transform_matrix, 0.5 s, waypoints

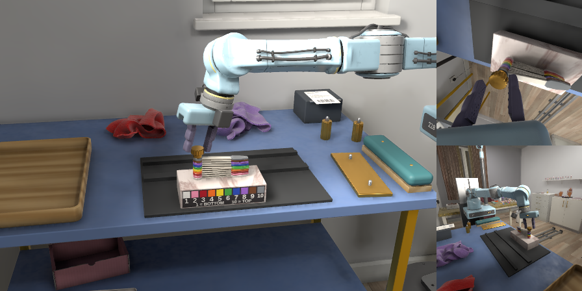R 827 128 127, 25 2 -97, -88 -41 -23, 38. Camera 960 1059 547, -16 -90 -41, -99 17 1
matrix: 0.401 -0.882 0.249 0.827 -0.912 -0.409 0.019 0.128 0.086 -0.235 -0.968 0.127; gripper: 0.038

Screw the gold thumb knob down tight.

matrix: 0.928 -0.203 0.312 0.838 -0.203 -0.979 -0.032 0.119 0.312 -0.034 -0.950 0.131
